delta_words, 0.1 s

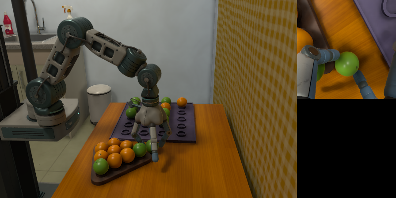R -5 542 907, 0 100 0, 100 0 9, 45, tips 0 -31 158, 123 0 139, 0 32 158, -123 0 139. Base. Camera 580, -1 37 93, 100 3 0

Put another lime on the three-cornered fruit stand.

R right 0 close 16t500506498i493500506m500489496r507500506 B500500500
